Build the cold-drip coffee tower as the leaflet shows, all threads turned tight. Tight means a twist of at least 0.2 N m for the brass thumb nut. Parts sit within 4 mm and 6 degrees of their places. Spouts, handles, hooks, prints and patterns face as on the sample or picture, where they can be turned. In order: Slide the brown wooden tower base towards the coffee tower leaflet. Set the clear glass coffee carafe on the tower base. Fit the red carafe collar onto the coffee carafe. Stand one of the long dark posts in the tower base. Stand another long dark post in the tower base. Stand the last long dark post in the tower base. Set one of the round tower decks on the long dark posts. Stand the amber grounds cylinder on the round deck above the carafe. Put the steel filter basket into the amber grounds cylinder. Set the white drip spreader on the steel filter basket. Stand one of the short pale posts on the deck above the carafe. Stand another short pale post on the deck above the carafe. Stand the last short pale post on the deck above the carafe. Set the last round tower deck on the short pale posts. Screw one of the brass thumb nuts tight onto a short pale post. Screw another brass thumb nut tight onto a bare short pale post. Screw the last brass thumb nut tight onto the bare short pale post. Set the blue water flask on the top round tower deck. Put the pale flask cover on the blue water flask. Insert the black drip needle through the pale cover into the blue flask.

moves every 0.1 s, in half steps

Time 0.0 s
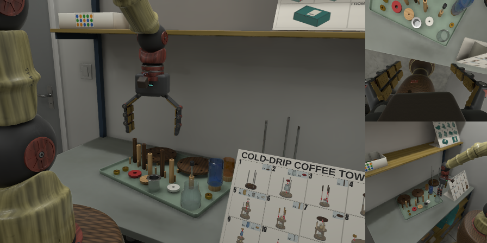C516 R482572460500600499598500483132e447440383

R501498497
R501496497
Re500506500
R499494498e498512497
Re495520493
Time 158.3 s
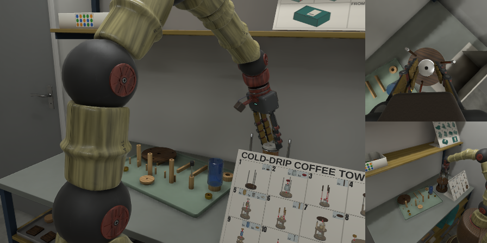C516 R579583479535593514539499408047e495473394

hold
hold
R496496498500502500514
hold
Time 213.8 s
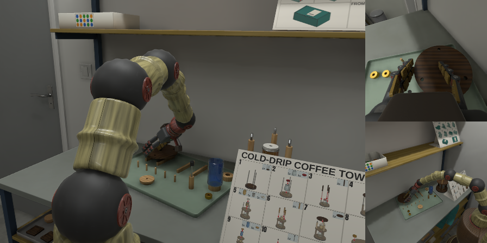C516 R471629566448570549572505569074e487521446

R561442451500506500500
R573434440500514500500
R576434438500522500500
R576434438500526500500
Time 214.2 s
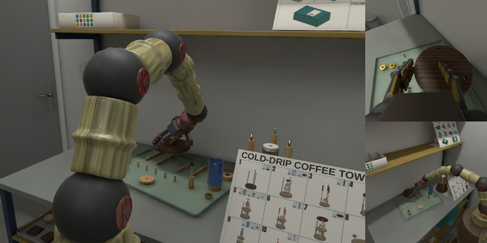C516 R486616555454569556580505560074e491509435

R576436438499528498500
R577436440499530498500
R577436440497530499500
R577434440497530499500
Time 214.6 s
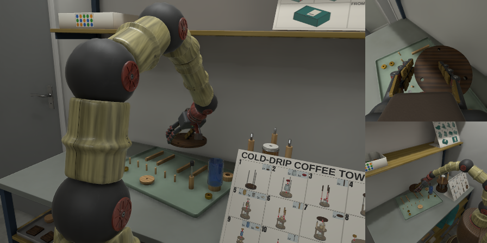C516 R502604542467570563591505542074e492496419

R576434438499530498500
R574432437500530500500
R572430439500530500500
R573428440499530498500
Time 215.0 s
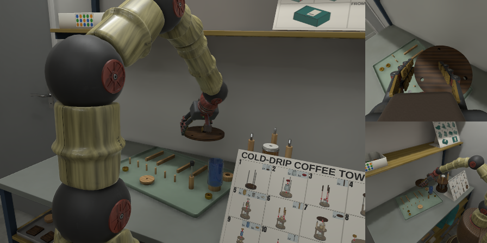C516 R517590530481570569598505521074e490485404

R572430439499530498500
R572428439500530500500
R571430437500530500500
R572432436500530500500
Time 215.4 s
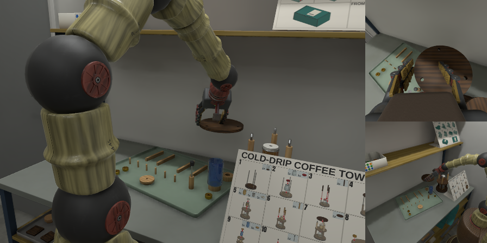C516 R532576518496570572600505500074e486477391

R573436433499530498500
R575440429499530498500
R576446426500530500500
R578458422500530500500
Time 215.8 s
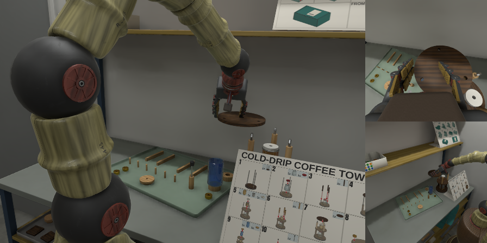C516 R548565503511570571598506479074e482471380

R578470420501530497500
R575484422501528497500
R567496425499522498500
R556506437499514498500
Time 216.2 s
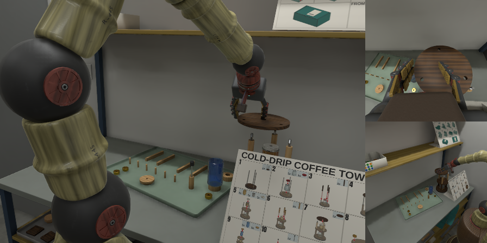C516 R562563488523569568593505463074e480469373

R542514452500508500500
R526516467
R512512482499502498500
R504504492
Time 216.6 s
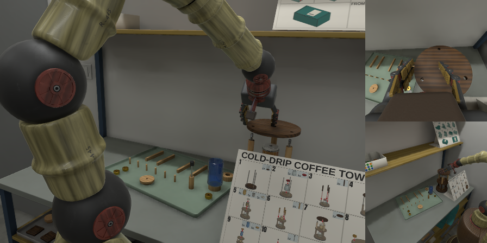C516 R568566482525569568592505461074e481470372

R498500497
hold
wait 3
R496496498
hold
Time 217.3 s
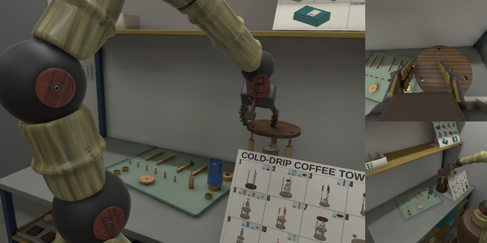C516 R567567482525570567592505461074e481470372

R496496498
hold
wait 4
R498500497
R498506497500502500500
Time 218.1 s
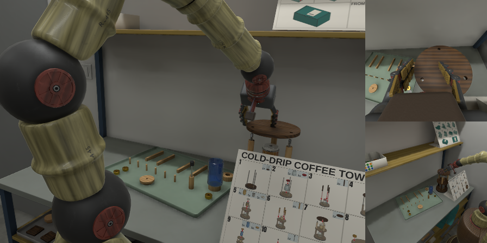C516 R567567482525570567592505461074e481470372

R499506498
R499504498501502497500
R499504498
R496506498
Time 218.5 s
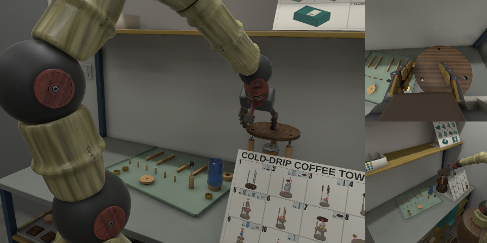C516 R567569482526569567591504460074e481471372

R498508497500500500500
R498508497
hold
R499498498
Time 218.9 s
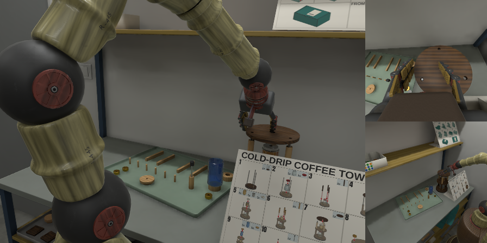C516 R567571482526569567591504460074e481472373

hold
hold
R498498497
R498504497
R498508497
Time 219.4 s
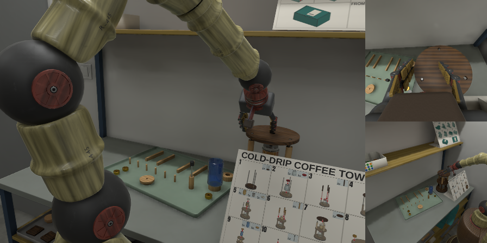C516 R567572482526569567591504460074e481472373

R498510497
R498506497
hold
hold
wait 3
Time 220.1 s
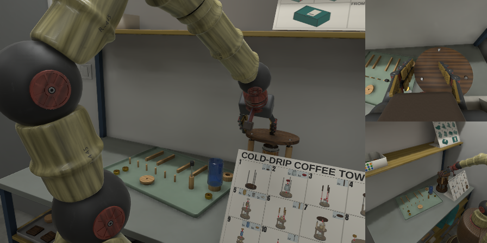C516 R567573482527569567591504459074e482473373

R499500496507500495500e502506499
R502500496516500491500
R502500499
R498494501505500497500
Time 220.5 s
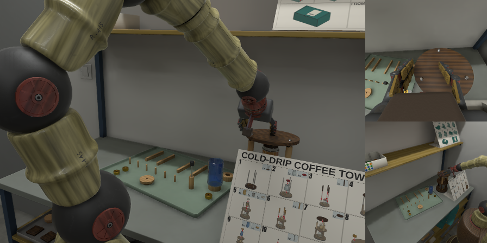C516 R567574482529563572591504460074e480476371

R495496503
R493498500
R495498496
R497498495
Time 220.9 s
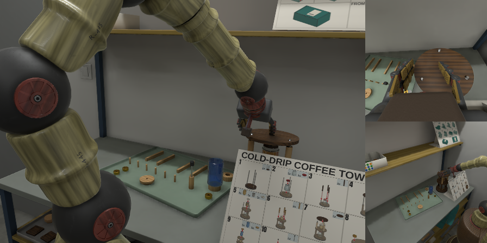C516 R567574482529563572591504459074e480476371

R499498496
hold
hold
hold
R498498497
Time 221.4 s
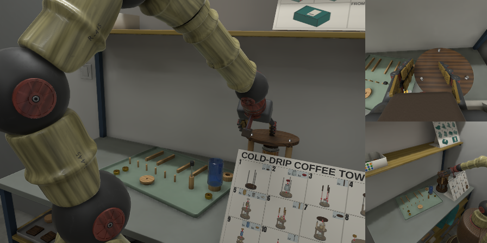C516 R567575482529563572591504459074e480476371

R498502497
R499502498
R499502498
hold
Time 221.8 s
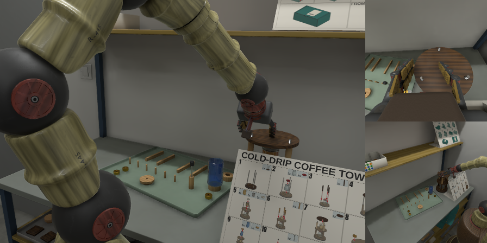C516 R567576482529563572591504459074e480477371

hold
hold
R498498497500500500510
R498498497500500500507
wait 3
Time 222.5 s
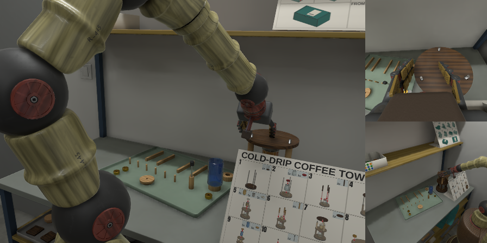C516 R567576482529563572591504459075e480477371

hold
hold
hold
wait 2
R497482499
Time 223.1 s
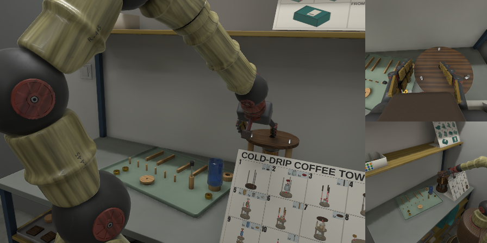C516 R567576482529563572591504459081e480477371

R497464499
R490436500
R478420503498502501500
R455416512495504503500
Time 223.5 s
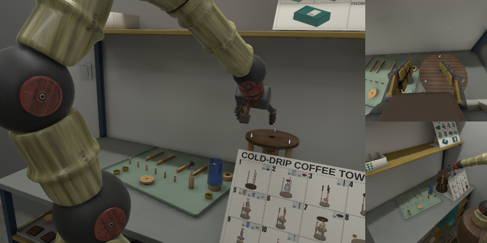C516 R564563483530564571591504458081e477472369

R435430518491504504500
R422450524489504505500
R419468527489506505500
R417486530489506505500
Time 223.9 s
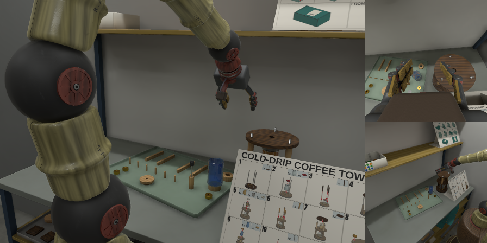C516 R548554488531569565589503455081e471462365

R414500534491506504500
R411514537491506504500
R412530541492506506500
R416546543490508507500
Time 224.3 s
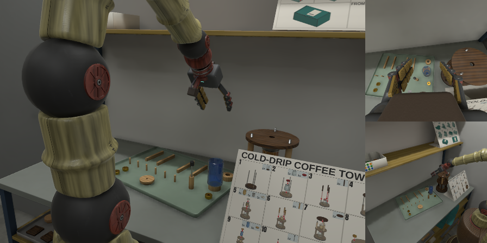C516 R530558497531575559587502450081e470461367

R420558545492508506500
R421562547493508505500
R420562545495506503500
R418560544495506503500
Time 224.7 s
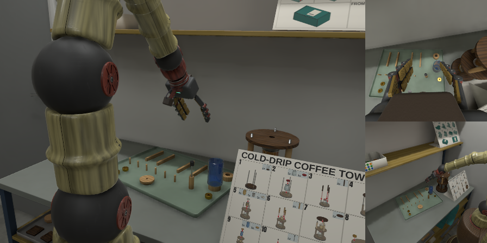C516 R513571507533578552584501446081e471463379

R417558542495506503500
R416554540498508504500
R415552542499508503500
R412550541499506503500
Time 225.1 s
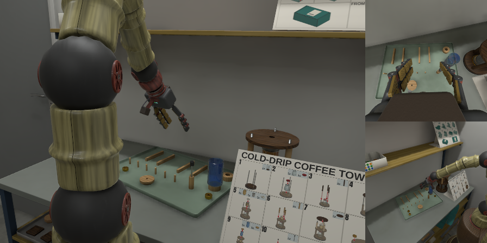C516 R495584516535580548580501441081e469469392

R410548542498506501500
R409548541498506501500
R409546541500506500500
R411546539501506502500
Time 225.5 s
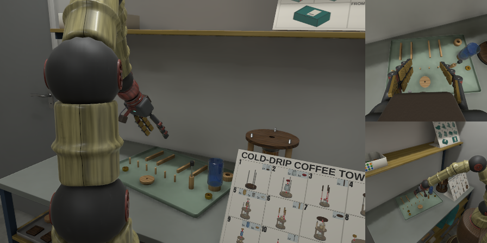C516 R476594525538581545577499437081e462475406

R411544539
R411546539
R410548538
R412548538
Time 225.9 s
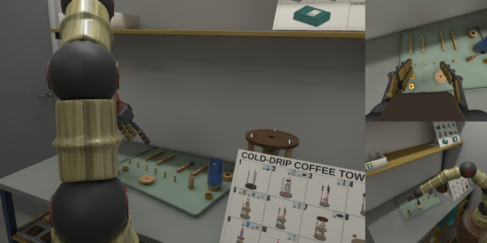C516 R456605533538581545576499436081e453484418

R417548535
R428546530
R445542523
R464534515
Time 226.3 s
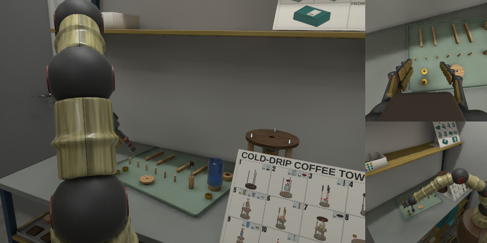C516 R442615540538581545576499436081e444493428

R480524506
R493516500
Re491502523
hold
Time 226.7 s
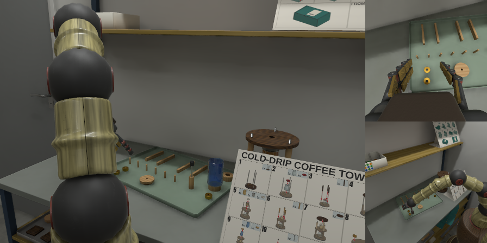C516 R440618540538581545577500436081e442496430

R502496499
hold
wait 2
R503496498
R506494498
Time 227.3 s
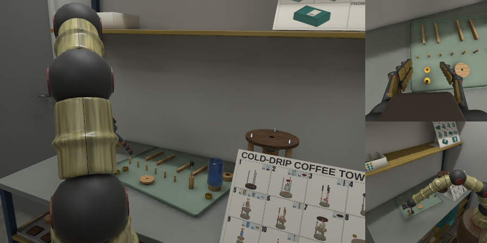C516 R440618540538581545577500436081e442496431

hold
hold
hold
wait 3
R501504497500500500463
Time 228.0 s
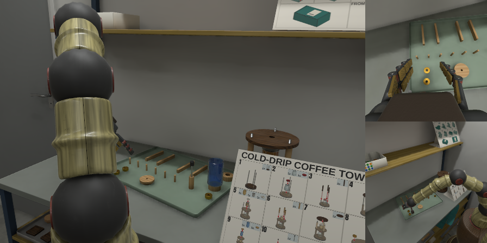C516 R441618541538581545577500436081e443495430

R502512496
R503518498
R503518498
R503520498
